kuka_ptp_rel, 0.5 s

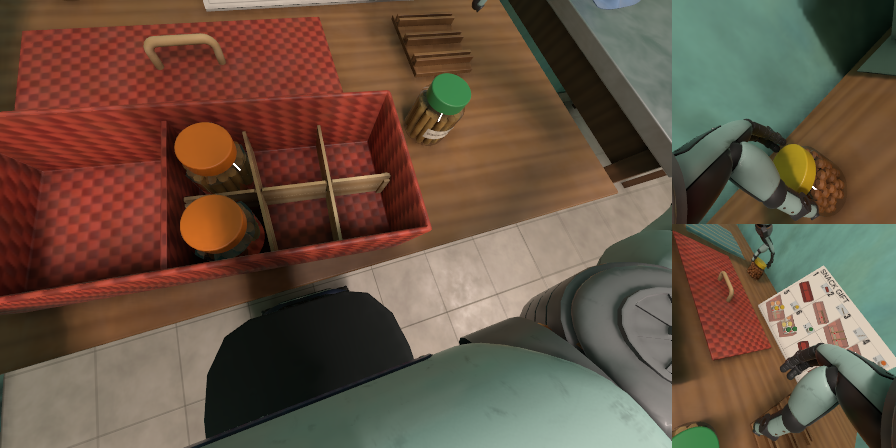R joints 91 94 -33 116 126 -94 55, 539 -259 161, 0 0 -100, 91 42 0, 61, tips 12 2 104, 18 76 105, 3 76 105. L joints 117 43 -77 30 103 -67 34, 844 240 78, 7 0 -100, -100 0 -7, 74, tips 13 4 104, 18 -83 106, 3 -83 105. Torso joints 64. Base. Head -17 52. Camera 262 -23 309, 23 -18 -96, -27 -96 12

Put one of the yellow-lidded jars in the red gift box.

L: PTP_REL {A1 -0.08, A2 1.00, A3 -0.24, A4 2.04, A5 -0.31, A6 -0.12, A7 1.27}
L: GRIP(71.4)
L: SET_thumb({thumb_x 0.0, thumb_y -3.0, thumb_z 0.0})
L: SET_index({index_x 0.0, index_y 2.5, index_z 0.0})
L: SET_middle({middle_x 0.0, middle_y 2.4, middle_z 0.0})
